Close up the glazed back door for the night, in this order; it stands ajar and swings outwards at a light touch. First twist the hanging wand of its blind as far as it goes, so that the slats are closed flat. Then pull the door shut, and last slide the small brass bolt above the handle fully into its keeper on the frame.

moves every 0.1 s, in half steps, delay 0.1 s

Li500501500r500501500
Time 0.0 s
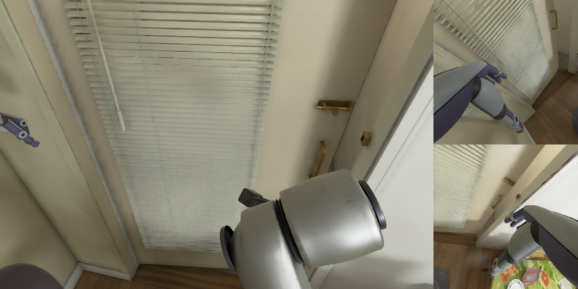C543 R534615311500600500555500583106t516488636i528615637m506616638r482616634 L385615356500600500458500409106t517512636i528385637m505384638r482384634

R509510512504500505500t500506501i499494501m500494500r501494500 L502504506503496495500t500494501i499506501m500506500r501506500
R525526530510502514500t500511501i499489501m500488500r501488500 L505510517505492486500t500489501i499511501m500512500r501512500
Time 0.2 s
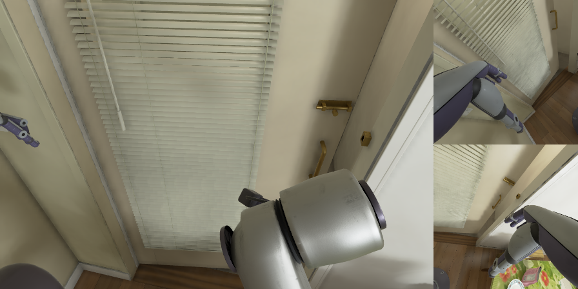C543 R534615311500600500555500583106t516488636i528614637m505616638r482616634 L385615356501600501458501409106t517512636i528386637m505385638r482385634

R538542548518502520500t500512501i499488500m500488500r501488500 L505514528508488477500t500488501i499513500m500512500r501512500
R547554560523504525500t500512500i499490500m500488500r501489500 L507520533511484472500t500488500i499511500m500512500r501512500
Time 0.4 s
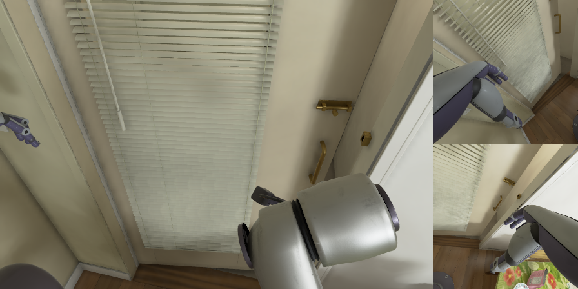C543 R537618316493600505556500583094t517496637i528606639m506607638r483607634 L386616359507600503461505408094t517504637i528394638m506393638r483393634

R551560565528504526500t500511500i499490500m500488500r501489500 L508524535512480470500t500489500i499510500m500512500r501512500
R550564569530506525500t500511500i499489500m500488500r501489500 L510526537512480470500t500489500i499512500m500512500r501512500
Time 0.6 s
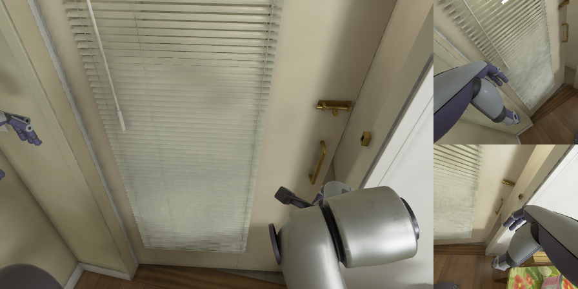C543 R541625323483598513557498582080t517503637i527600638m505600638r484601634 L387618363517598507468513406080t517497637i527401638m505400638r484400634

R548566570532506524500t500511500i499490500m500488500r501489500 L510526535512480470500t500489500i499511500m500512500r501512500
R544568571531506523500t500509500i499491500m500495500r500495500 L510528537512480470500t500490500i499511500m500512500r501512500
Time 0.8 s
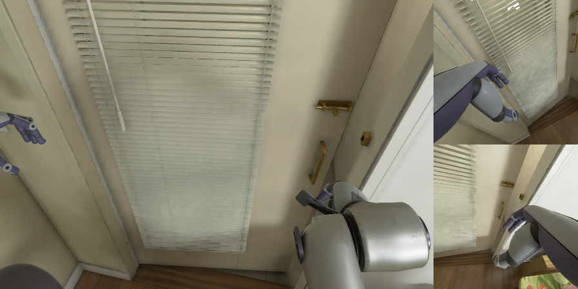C543 R546632331474594524558495581066t517510637i526593638m505592638r484593634 L388621367528595513477520405065t517490637i526409638m506408638r485408634

R541570572531508523500t500502500i500496500m500495500r500495500 L512528536512478470500t500491500i499512500m500512500r501512500
R537570575533510522500t500502500i500497500 L513530538512478470500t500491500i499512500m500512500r501512500
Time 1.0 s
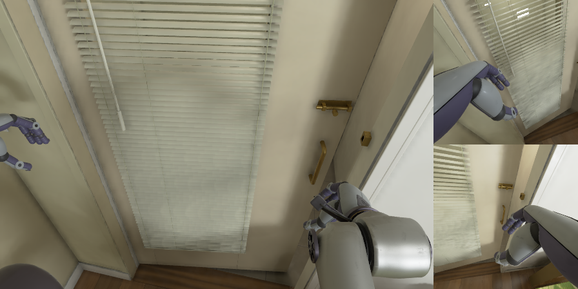C543 R550639339467588534560492579056t517516637i526587638m505588638r485590634 L390624371537591520487526404052t517484637i526415638m505416638r485416634

R535570573532512520500t500502499i500497499 L513530538514480469500t500490500i499506500m500505500r500506500
R532568570530514519500t500511499i499493499m500496499 L513530538514480469500t500490500i499506500m500505500r500505500
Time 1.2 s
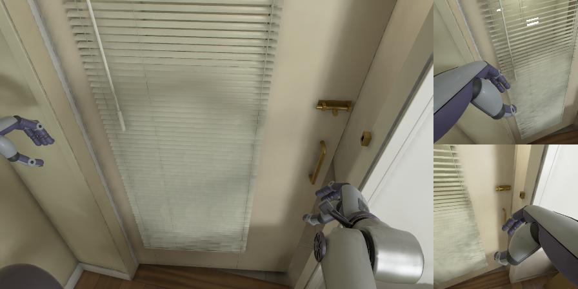C543 R553646348461580546564488576054t517516637i526586638m506586638r485587634 L392627376546585527498531405038t517478637i525423638m505423638r486423634

R529568569530516519500t500501500i500498500m500499500 L512528536514480469500t500497499i500505499m500503499
R527566567528518519500i500502500m500501500 L510528537513480472500t501487496i499511497m500508498
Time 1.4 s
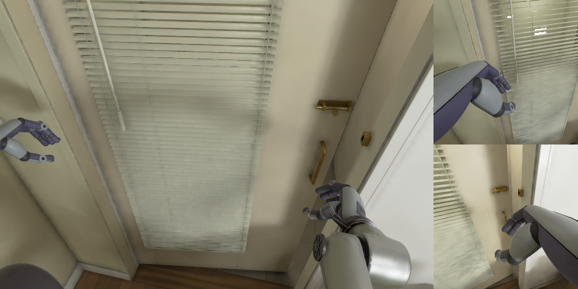C543 R556653356458572556569485571045t517521636i525582638m506584638r485587634 L393630380553577535509536407030t517472637i525426638m506425638r486425634

R526566565528520519500 L511528539513480472500t500498500i500502500m500501500
R527564561526522520500 L512528536512480470500t500490498i500504499m500502499
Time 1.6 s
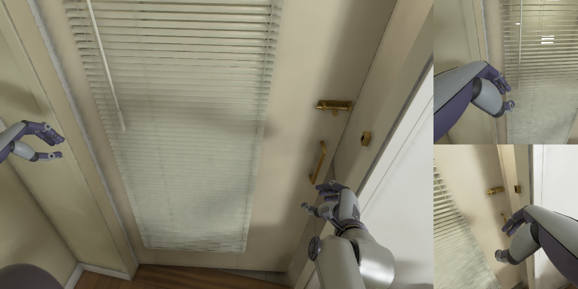C543 R559659364457562565574484565049t517519637i525584638m506585638r485587634 L395633384558570542520538410020t517467635i524432637m505429637r486426634

R530564558524526518500 L512528536512480470500t499504502i500495501m500498501
R527562555523528516500 L510526535512480470500
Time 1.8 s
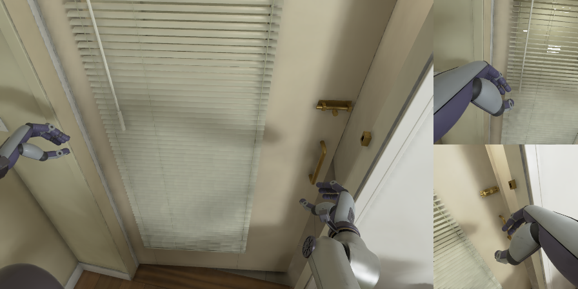C543 R561665371458552574581484557051t517518637i526585638m506586638r485587634 L396635388562560550531540413018t517464635i524432637m506429637r486426634

R527562553523530515500 L511526534512478470500
R524560551520530513500 L511526532512478470500
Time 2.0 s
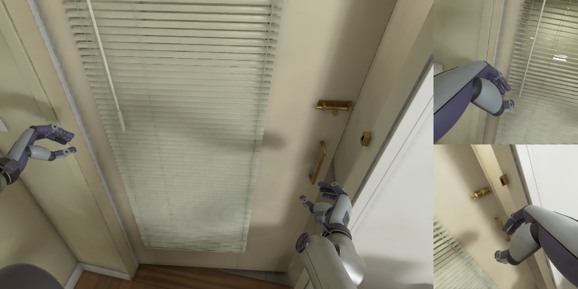C543 R565672377463543583587485547051t517518637i526585638m506586638r485587634 L398638393565550557542539418024t516469637i524428638m505428638r486426634

R523556547518530512500 L510524530509478471500
R523556547518534512500 L513526534509476471500
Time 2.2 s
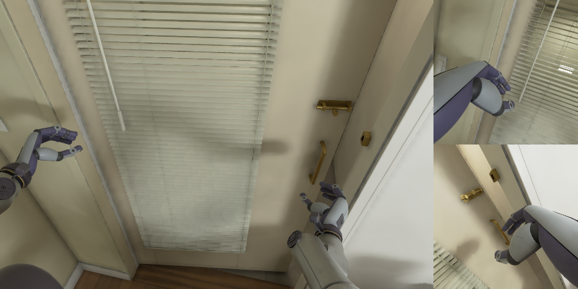C543 R568677383471535589592486536051t517518637i526585638m505586638r485587634 L399640396565541564553537424025t516469637i524428638m506427638r486426634

R522552544517534508500 L515524531509476471500
R520550544516534506500 L518524528507476471500
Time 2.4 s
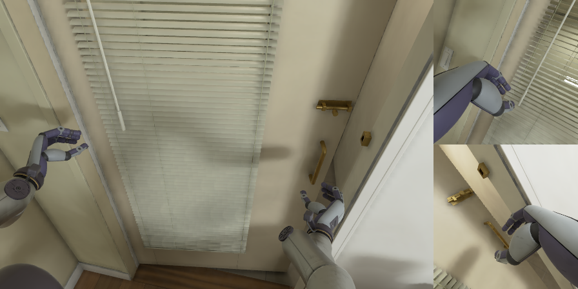C543 R571683388481528594597488523051t517518637i526585638m505586638r485587634 L400642400563532571563533430026t516470637i524427638m506427638r486426634

R519546545516536506500 L520524528507476471500
R516542543516536504500 L522522527505476474500
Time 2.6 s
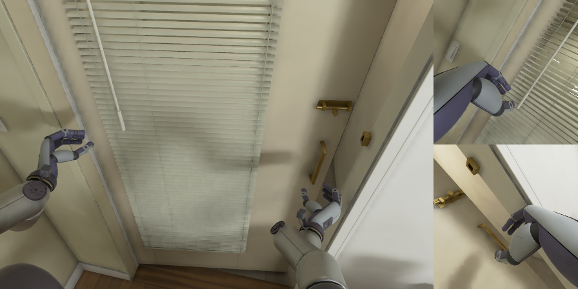C543 R573688393493522597599489509051t517518637i526585638m505586638r485587634 L402645403559523578573527437026t516470637i524427638m506427638r486426634

R516538541516534504500 L524518527505474474500
R516534543518534503500 L526518526505472472500
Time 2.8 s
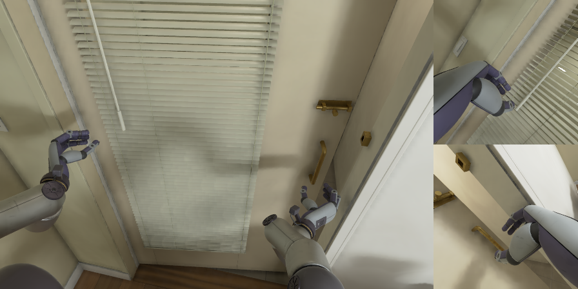C543 R576692398506516598599491496051t517518637i526585638m505586638r485587634 L404647406553516583581521445026t516470637i524427638m505427638r486426634

R516526541518534503500 L527518522505474474500
R514524544518532503500 L527516522506474476500
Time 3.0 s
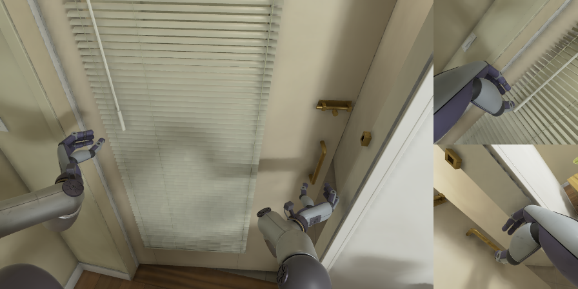C543 R578695403518510598598493483051t517518637i526585638m506586638r485587634 L407648409545509589588513454026t516470637i524427638m505427638r486426634

R514518538516528506500 L526512518504476478500
R514510527514522505500 L520510513504482484500
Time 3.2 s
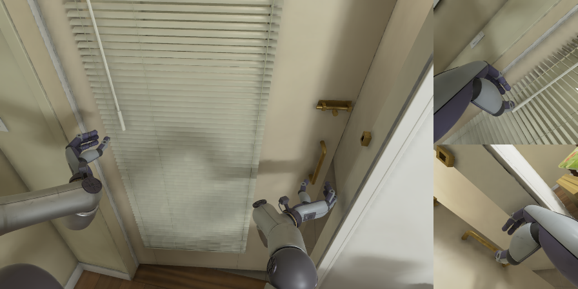C543 R580698408530504595596496471051t517518637i526585638m506586638r485587634 L410650411537504593593505463026t516470637i524427638m506427638r486426634

R509502516509514502500 L512506507504488491500
L505504505
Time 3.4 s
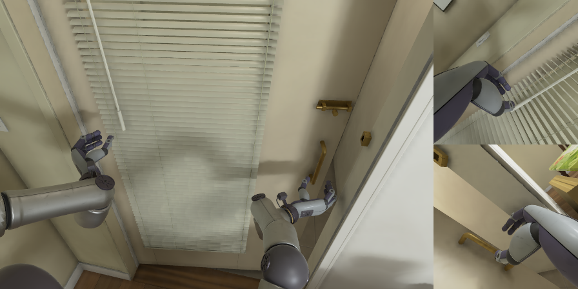C543 R582698410537500593593499463051t517518637i526585638m506586638r485587634 L411651413531501595595501469026t516470637i524427638m505427638r486426634

hold
hold
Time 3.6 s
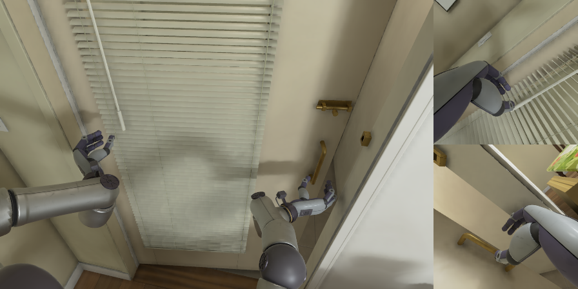C543 R582698410538500593593500462051t517518637i526585638m505586638r485587634 L411651413530500595595500470026t516470637i524427638m506427638r486426634

R501498504t500501500m500499500r500499500 L501500502500500500500
R509496525t500505500i500496500m500495500r500495500 L505498505500494500500
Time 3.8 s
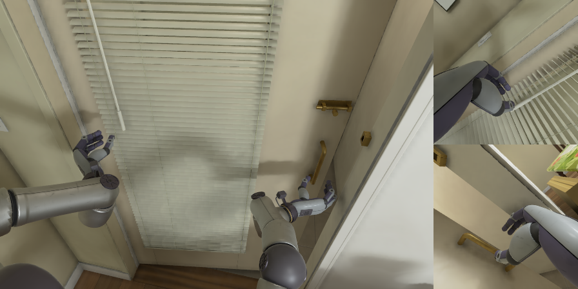C543 R582698410537500593593500463051t517518637i526585638m506586638r485587634 L411651413530500595595500470026t516470637i524427638m505427638r486426634

R517494545 L510498508500486500500
R523494560t500505500i500496500m500495500r500495500 L518498512500480500500
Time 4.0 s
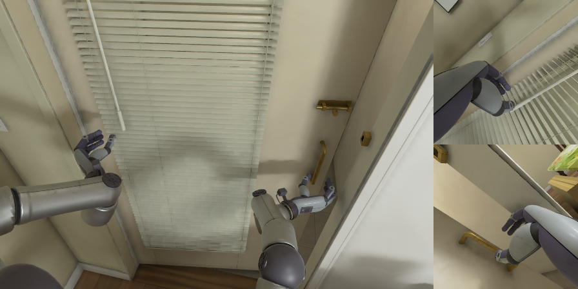C543 R583697414538500593593500462046t517520637i525583638m506583638r485584634 L412651414527500596596500473026t516470637i524427638m505427638r486426634

R525494568t500504500i500496500m500495500r500494500 L521498515500476500500
R526496563t500504500i500496500m500495500r501494500 L524498518500474500500
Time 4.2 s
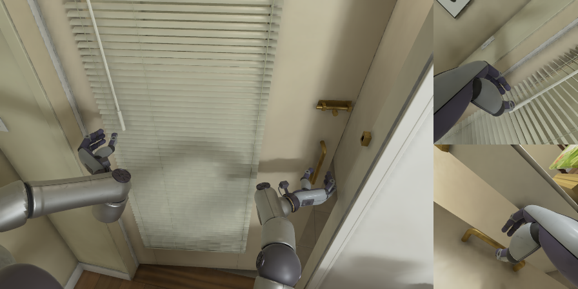C543 R586696421538500593593500462041t517523637i525581638m505580638r486581634 L414650415519500598598500481026t516470637i524427638m506427638r486426634

R523498554t500504500i500496500m500495500r501494500 L524498518500470500500
R516500537t500504500i500496500m500495500r501494500 L524498518500470500500
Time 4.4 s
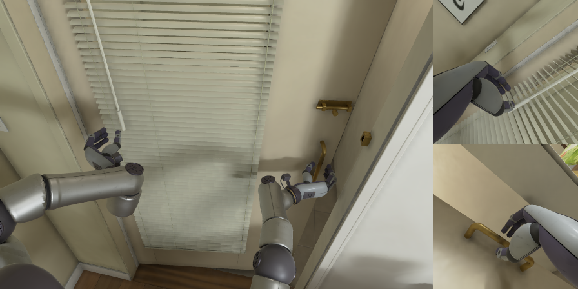C543 R588696428538500593593500462036t517525637i525578638m506577638r486577634 L416650417509500600600500491026t516470637i524427638m506427638r486426634

R511502526t500504500i500496500m500495500r501494500 L524498520500470500500
R506500515500498500500t500505500i500496500m500495500r501494500 L522498521502472499500
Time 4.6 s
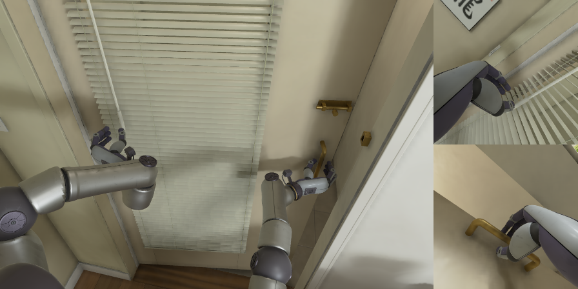C543 R590696431538500593593500462031t517528637i525576638m506573638r486573634 L418650419497500600600500503026t516470637i524427638m506427638r486426634

Rt500505500i500496500m500495500r501494500 L521498523500472500500
Rt500505500i500496500m500495500r501494500 L517498522500470500500
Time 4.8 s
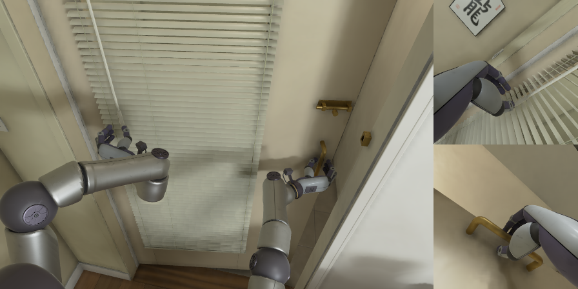C543 R591696433537500593593500463025t517530637i524573638m506570638r487569634 L420650421486500599599500514026t516470637i524427638m506427638r486426634

Rt500505500i500496500m500495500r501494500 L513500525500470500500
Rt500505500i500496500m500495500r501494500 L507500527502474499500
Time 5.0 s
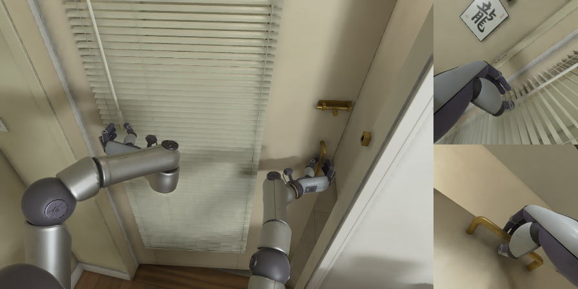C543 R590696433537500593593500463019t517533637i524571638m505567638r487565634 L421650423475501597597500525026t516470637i524427638m506427638r486426634

Rt499505500i500496500m500495500r501494500 L505500528502476501500
Rt499505500i500496500m500495500r501494500 L503500520501482502500
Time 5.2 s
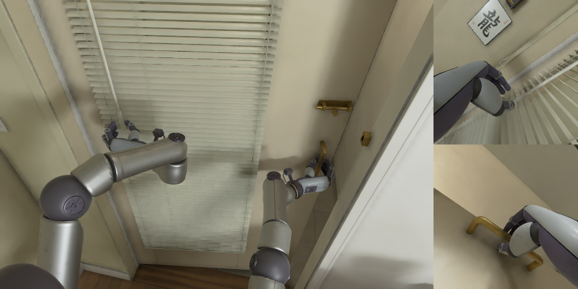C543 R590696433537500593593500463013t517537637i524568638m506564638r487561634 L421650426465500594594499535026t516470637i524427638m505427638r486426634

Rt500505500i500496500m500495500 L504500513500488500500
Rt500505500i500496500m500495500 L502498508500494500500
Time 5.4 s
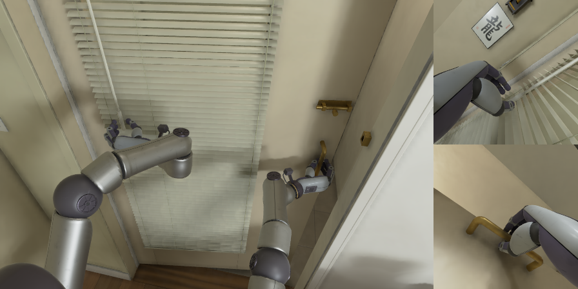C543 R590696433537500593593500463007t516540637i524566638m505561638r488558634 L421650428459500591591500541026t516470637i524427638m505427638r486426634

Rt500501500i500496500m500496500 L501500504500498500500
Ri500496500
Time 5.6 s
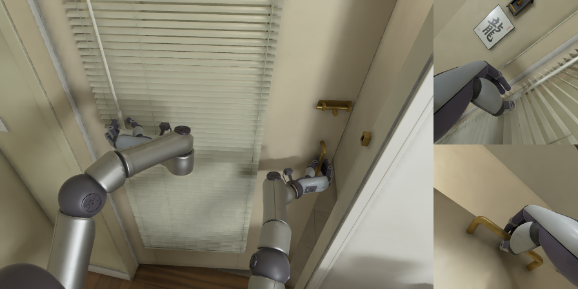C543 R590696433537500593593500463003t516541637i524563638m506558638r488557634 L422650429458500591591500542026t516470637i524427638m506427638r486426634

Ri500496500
Ri500496500
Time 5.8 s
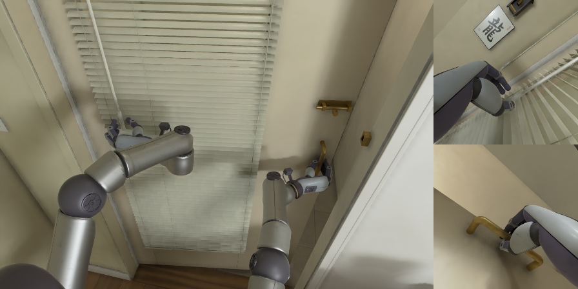C543 R590696433537500593593500463002t516540637i523561638m506556638r488556634 L421650429458500591591500542026t516470637i524427638m506427638r486426634

Ri500496500
Rt501510497i500497499m500498499r500497500 L496500509t500494500i500504500m500505500r501506500
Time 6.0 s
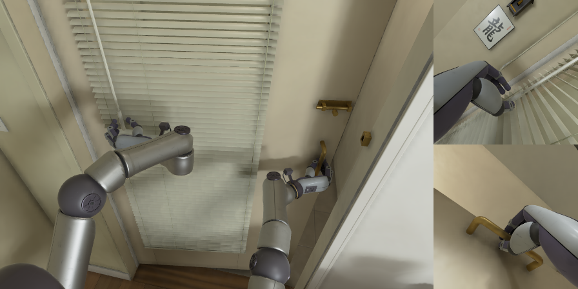C543 R590696433537500593593500463001t516540637i523558638m505556638r488556634 L421650429458500591591500542026t516470637i524427638m506427638r486426634

Rt502521492i499492496m500494497 L492500523i499510500m500510500r501511500
Rt504531486i499487493m500491495 L487502528t500494500m500505500r501506500
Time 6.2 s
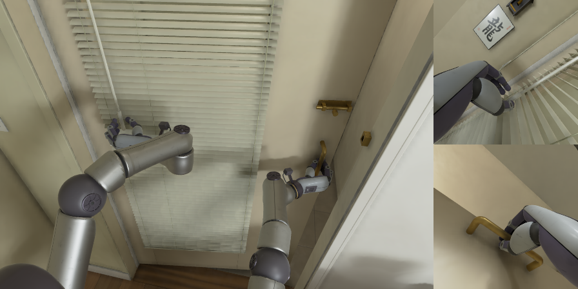C543 R590696433537500593593500463000t517543637i523556637m505555637r488555634 L421650430458500591591500542020t516467637i524430638m506430638r487430634

Rt504528487m500493496 L490500524t500494500i500504500m500505500r500505500
Rt503519492i499492496m500496498 L494500514t500496499m500501500
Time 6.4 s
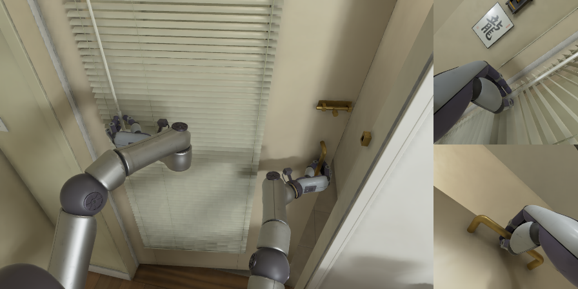C543 R590696433537500593593500463000t516547635i523556636m505553636r488554634 L419650433457500591591500543011t516463637i524436638m506435638r487435634

Rt501510496i500497498m500499499 L498500507500502500500t501487496i500506498m500504499r500505500
Rt500502499i500502500m500501500 L497500505500506500500t502480492i499513495m500507497r500505498
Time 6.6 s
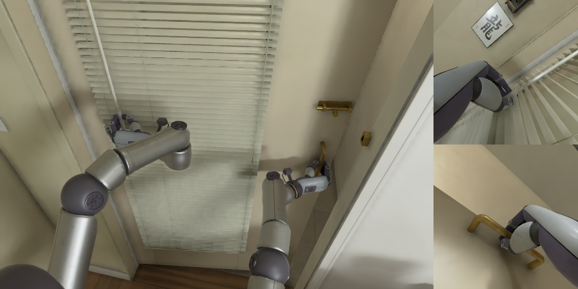C543 R590696433537500593593500463000t516547635i523556636m506553636r488554634 L419650434458500591591500542009t517461637i524435638m506435638r487436634

Rt500498500i500503501m500502501 L497500503500510500500t503478491i499515494m500508496
R502500499 L496500501500518500500m500509496r500505498
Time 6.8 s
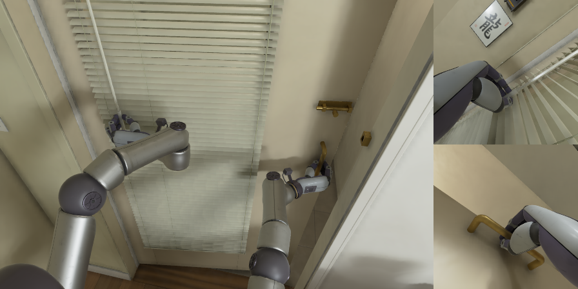C543 R590696433537500593593500463000t516546635i523558637m505554637r488554634 L419650434460500592592500540007t516460636i524437638m506436638r487437634

L494500502500530500500t502479492i499513495m500508497r500504498
Rt500506498i500497499m500499499 L492500500502536499500
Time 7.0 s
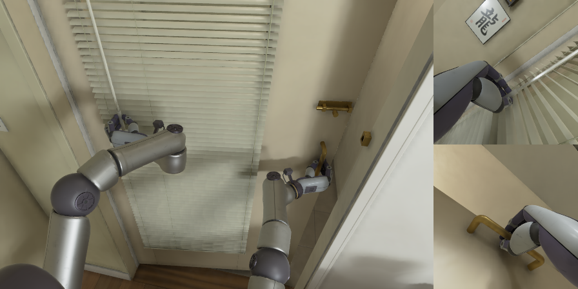C543 R590696433537500593593500463000t517544635i523560637m506555637r488554634 L419650434467500594594500533007t517460636i524437637m505436638r487437634

R500500500t502518493i499490496m500495497 L492500500502538499500
Rt503529486i499484492m500491495 L492500502500538500500t502480493m500507497r500503499
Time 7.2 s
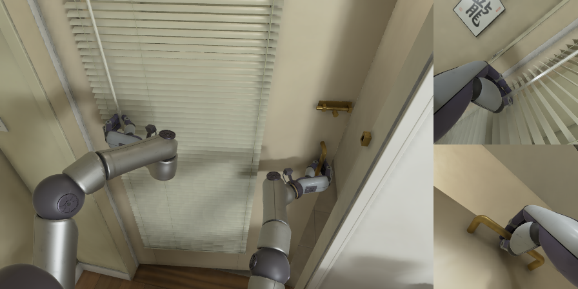C543 R590696433537500593593500463000t517545635i523558637m505555637r488554634 L419650434481500598598500519007t516460636i523437637m505437638r487437633

Rt503525488i499487494m500492496 L492500502500540500500t502481493i499512496r500502499
Rt502516493i499492497m500496498 L492500502499540498500t502482493i499511496
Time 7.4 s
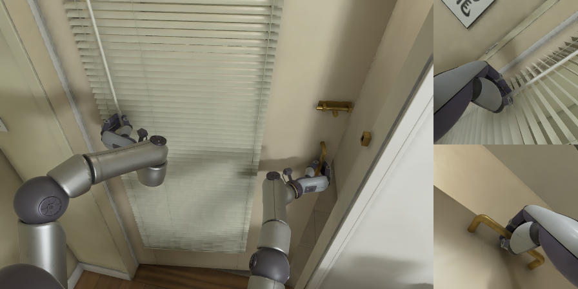C543 R590696433537500593593500463000t516548634i523557636m505553636r488554634 L418650434495500600600500505007t516460636i523437637m505437638r487437633

Rt501508497i500497499m500498499 L492500502499540498500t502483494m500506497
Rt500499500i500501501m500501501 L495500504500538500500i499510496
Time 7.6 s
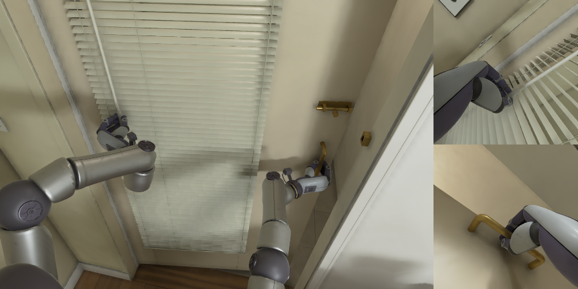C543 R590696433537500593593500463000t517548634i523558637m505554636r488554634 L418650434510500600600500490007t516460636i523437638m505437638r487437633

Rt499496501i500503501m500502501 L495500504500538500500t502484494r500501500
R502500499 L495500504500540500500
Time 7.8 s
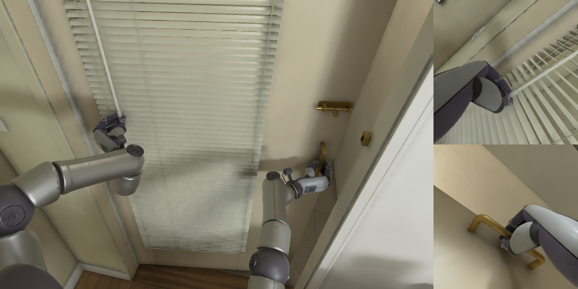C543 R590696433537500593593500463000t517546635i523559637m506554637r488554634 L418650434523499597597500477007t516460636i523437637m506437638r487437633

Rm500501500 L495500504500538500500t502483494
Rt500511496i499493497m500496498 L495500504500538500500
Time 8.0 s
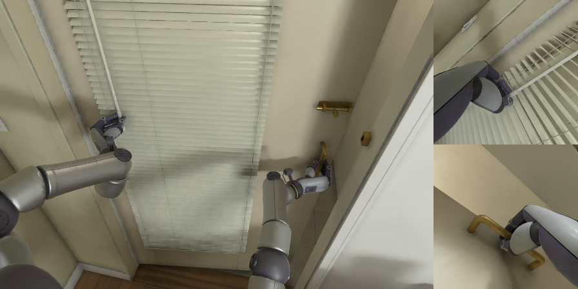C543 R590696433537500593593500463000t516544635i523561638m506556638r488554634 L417650434537499593593500463007t516460636i523437637m505437637r487437634

Rt502523490i499486494m500493496r500502500 L495500505500538500500t502481493i499512496m500507497r500503499
Rt503528486i499484492m500491495r500499500 L497500503498530501500
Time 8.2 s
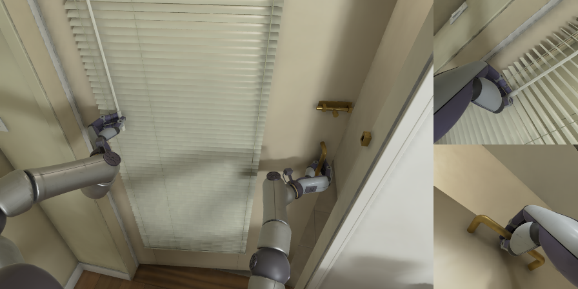C543 R590696433537500593593500463000t516547634i523558637m505555637r488554634 L417650434550499587587500450007t516460636i523437637m506437637r487437634

Rt502520491i499490496m500494497
Rt501511495i500495498m500496498 L502500501500504500500
